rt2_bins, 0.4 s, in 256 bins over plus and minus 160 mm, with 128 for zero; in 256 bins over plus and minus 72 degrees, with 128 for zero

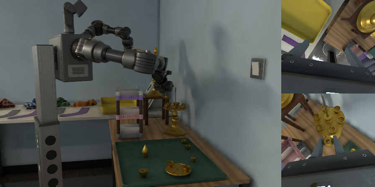R 565 -334 278, 55 33 -77, 52 -86 0, 30. L 587 243 438, 0 0 -100, 0 -100 0, 110. Base. Camera -354 -1553 545, 50 85 -16, 86 -51 0

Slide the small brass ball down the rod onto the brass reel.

0 184 154 172 128 128 133 254 128 128 128 128 128 128 0 128 128 128
